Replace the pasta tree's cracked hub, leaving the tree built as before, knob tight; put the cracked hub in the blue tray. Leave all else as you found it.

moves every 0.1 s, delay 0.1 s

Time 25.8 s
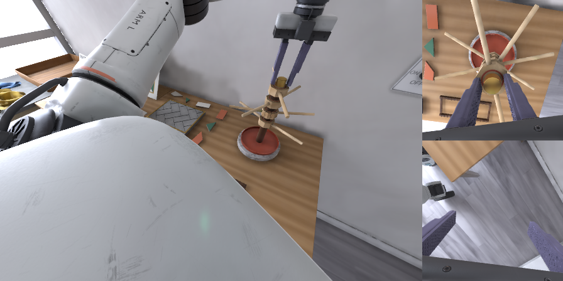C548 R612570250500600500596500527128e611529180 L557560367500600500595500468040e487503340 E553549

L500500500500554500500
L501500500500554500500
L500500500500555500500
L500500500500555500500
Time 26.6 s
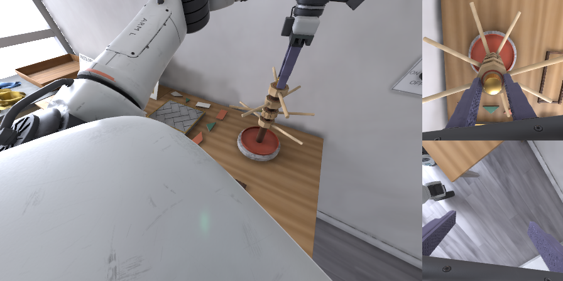C548 R612570250500600500596500527128e611530180 L557560367500600500459500409040e488507342 E553549

L500499500500555500500
L500500500499554500500
L500501500500554500500
L500500500500554500500
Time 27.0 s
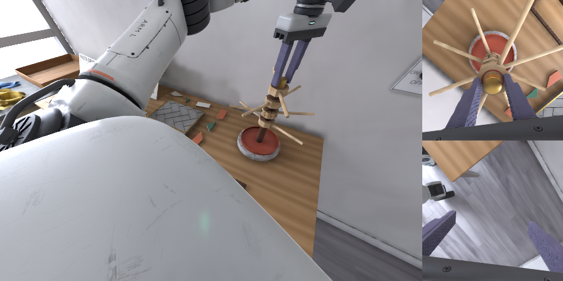C548 R612570250500600500596500527128e611529180 L557560367500600500405500469040e488508342 E553549

L500500500500554500500
L500500500500555500500e500500500
L500500500500551500500
L500500500500531500500
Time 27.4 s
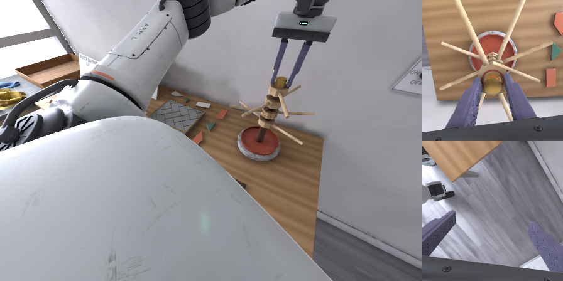C548 R612570250500600500596500527128e611529180 L557560367500600500413500550040e488510343 E553549

L500500500500511500500
L500500500
L500500500500499500460
hold
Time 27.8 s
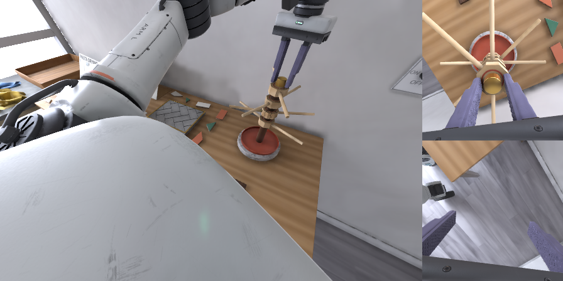C548 R612570250500600500596500527128e611529180 L557560367500600500431500572040e488510343 E553549

hold
hold
hold
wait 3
L500500500500477500500
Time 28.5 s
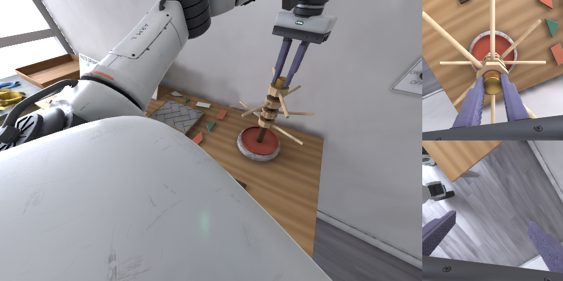C548 R612570250500600500596500527128e611529180 L557560367500600500430500572029e488510343 E553549

L500500500500454500500
L500500500500447500500
L500500499500447500500
L500500499500446501500e499494497
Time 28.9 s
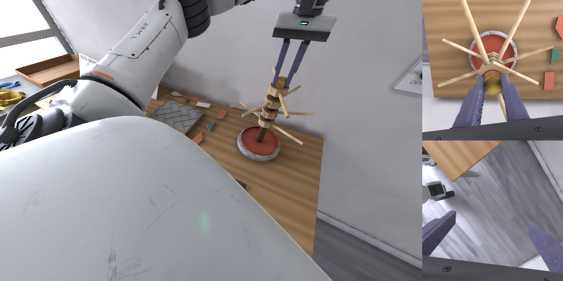C548 R612570250500600500596500527128e611529180 L557560367500600500403500525029e487509343 E553549

L500500499500446501500
L500500499500446501500
L500500499500446500500
L500500499500446500500
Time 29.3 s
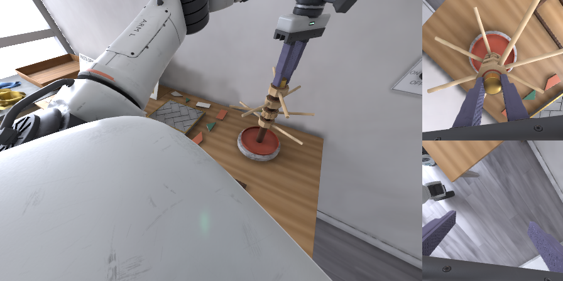C548 R612570250500600500596500527128e611529180 L557560367500600500411500455029e487508342 E553549

L500500500500446501500
L501500500500446500500
L501500500500446500500e500494497
L501500500500446500500
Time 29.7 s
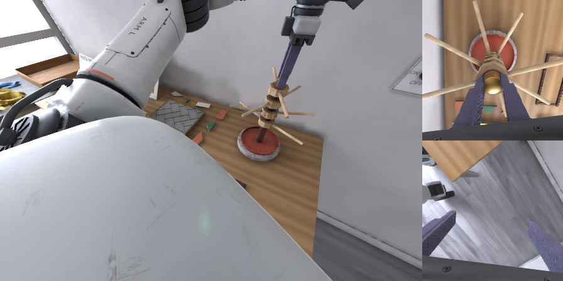C548 R612570250500600500596500527128e611529180 L557560367500600500483500401029e487507342 E553549

L501500500500446500500
L501500500500446500500
L501500500500446500500
L501500500500446500500
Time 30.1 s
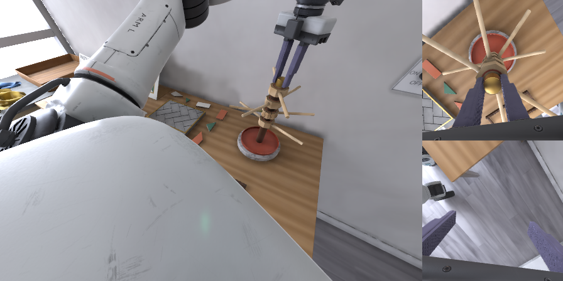C548 R612570250500600500596500527128e611529180 L557560367500600500561500421029e488505341 E553549

L500500500500446500500e500494497
L500500500500447500500
L500500500500447500500
L500500500500446500500
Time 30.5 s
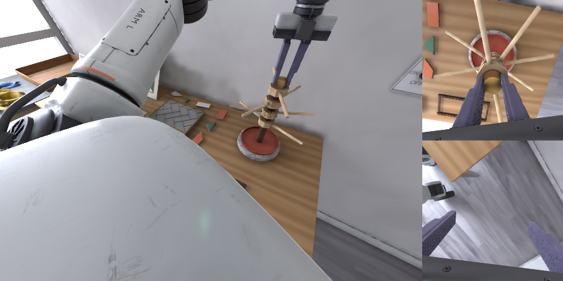C548 R612570250500600500596500527128e611529180 L557560367500600500600500491029e487502340 E553549

L500500500500446500500
L500500500500446500500
L500500500500446500500e502493496
L500500500500446501500
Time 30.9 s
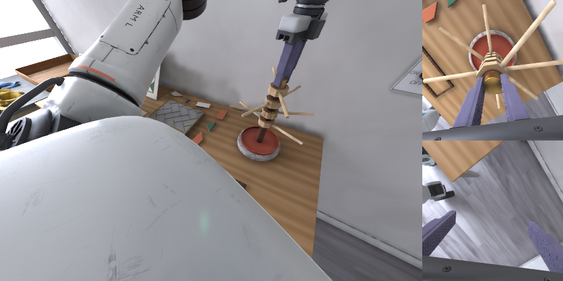C548 R612570250500600500596500527128e611529180 L557560367500600500574500567029e487501339 E553549

L500500500500450501511
L500500500500469500500
L500500500500489500500
hold
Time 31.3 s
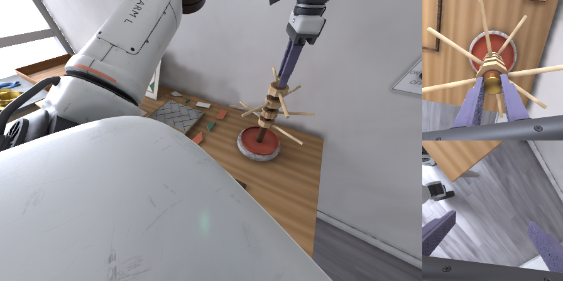C548 R612570250500600500596500527128e611529180 L557560367500600500516500599032e488499337 E553549

hold
hold
L500500500500523500500
L500500500500546500500
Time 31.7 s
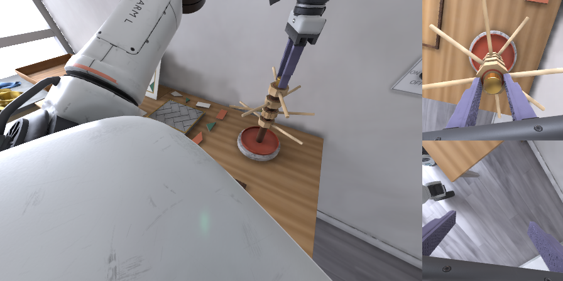C548 R612570250500600500596500527128e611529180 L557560367500600500514500599040e488499337 E553549

L499500501500554500500
L499500500500554500500
L500500500500554500500
L500500500500554500500e500502501
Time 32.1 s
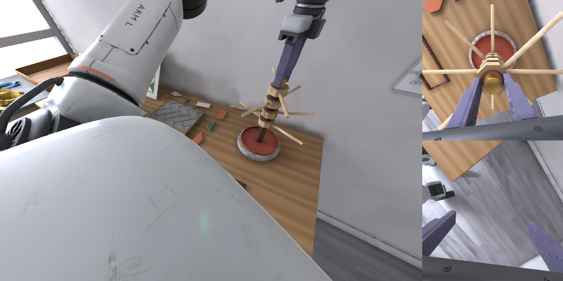C548 R612570250500600500596500527128e611529180 L557560367500600500578500562040e488501339 E553549

L500500500500554500500
L500500500500554500500
L500500500500554500500
L500500500500554500500
